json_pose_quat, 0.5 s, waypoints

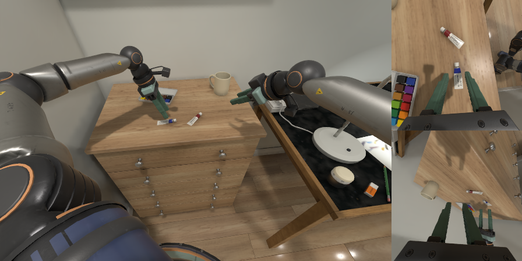R 554 223 162, 29 69 -66, -95 14 -26, 26. L 439 464 59, 22 -25 -94, -74 -67 0, 38. Camera 103 50 480, 55 43 -71, 61 -79 0
{"right": {"position": [0.554, 0.223, 0.162], "rotation": [0.376, -0.634, 0.656, 0.163], "gripper": 0.026}, "left": {"position": [0.439, 0.464, 0.059], "rotation": [0.072, 0.900, -0.400, 0.155], "gripper": 0.038}}

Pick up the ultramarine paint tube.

{"right": {"position": [0.554, 0.223, 0.161]}, "left": {"position": [0.439, 0.464, 0.041], "rotation": [0.072, 0.901, -0.400, 0.153], "gripper": 0.034}}
